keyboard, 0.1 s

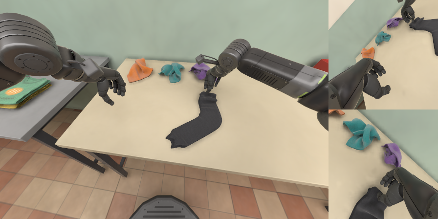R 224 357 454, -2 99 -11, 14 11 98, 25, tips 15 28 124, 21 67 125, 4 68 125, -13 69 122, -28 71 109. L -171 266 291, -1 100 0, -39 0 -92, 37, tips 15 -21 124, 21 -72 125, 4 -73 125, -13 -73 121, -28 -75 109. Base. Head 0 34. Camera 399, 0 75 66, 100 0 0

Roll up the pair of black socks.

R> f7 x12 thumb 0 -3 0 index 0 1 0
